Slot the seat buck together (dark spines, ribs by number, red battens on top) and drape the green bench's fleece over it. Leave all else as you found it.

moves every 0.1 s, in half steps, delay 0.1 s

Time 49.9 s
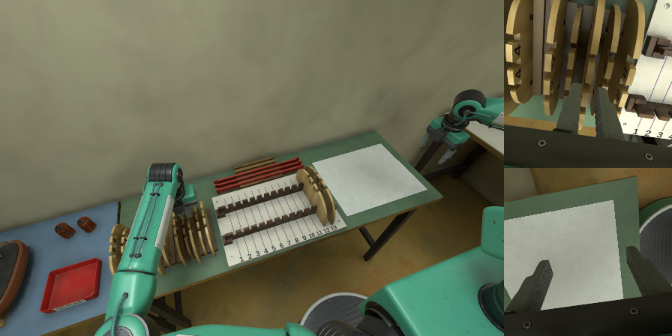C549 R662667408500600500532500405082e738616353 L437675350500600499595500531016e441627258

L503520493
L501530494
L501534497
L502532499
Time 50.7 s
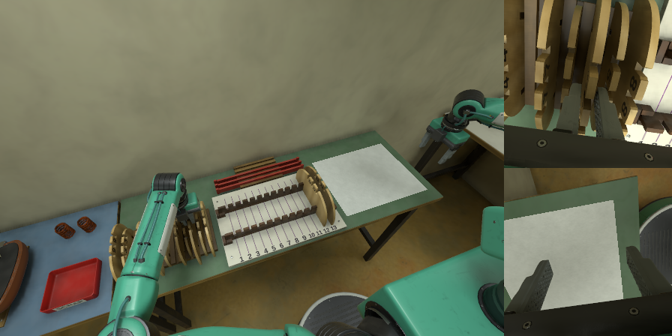C549 R662667408500600500532500405082e738616353 L437685350501600500595499532016e441630257

L502498499501500502491
hold
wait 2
L502494499500500500497
L502484499500500500505
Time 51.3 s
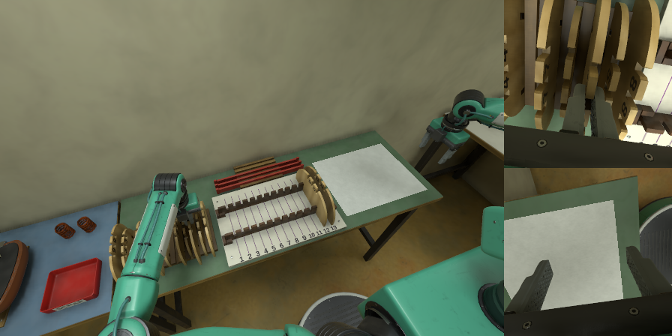C549 R662667408500600500532500405082e738616353 L437685350500600500595500532008e441630257

L502466499
L501440497
L501416497e503474508
L503400498e503470512
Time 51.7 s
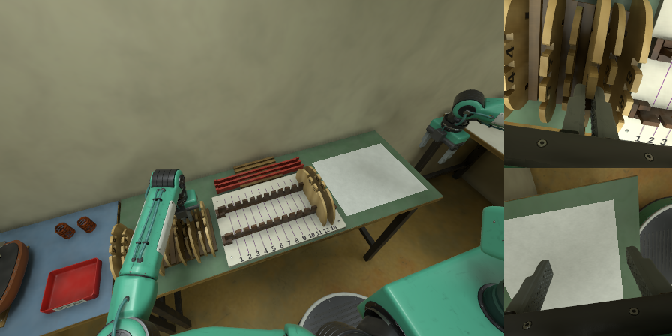C549 R662667408500600500532500405082e738616353 L437679350500600500595500532008e441629257

L509392499e505468514
L524396503e506468523
L546404510e507466529
L572432521e509470538
